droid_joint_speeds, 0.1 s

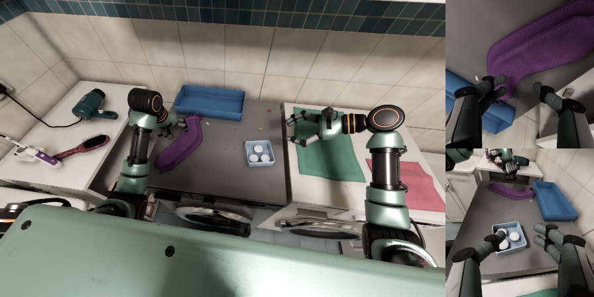R joints 19 28 103 84 -92 22, 517 -172 1034, 17 83 -53, 98 -8 19, 46, tips 0 -32 145, 12 30 147, -12 30 147. L joints 16 12 113 16 -111 -53, 520 271 936, 29 -5 -96, -47 86 -19, 43, tips 0 31 146, 12 -30 147, -12 -30 147. Torso joints 735. Base. Head 9 57. Camera 123 10 1482, 53 8 -84, 15 -99 0

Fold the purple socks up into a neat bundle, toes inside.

[0.00, 0.00, -0.01, 0.00, 0.00, -0.01, 0.63, 0.000, 0.000, 0.000, 0.000, 0.000, 0.000, 0.000, 0.000, 0.000, -0.53, 0.69, 0.69, 0.74, -0.03, 0.81, 0.66, 0.000, 0.000, 0.000, 0.000, 0.000, 0.000, 0.000, 0.000, 0.000, 0.000, 0.000, 0.000, 0.00, 0.00, 0.00]
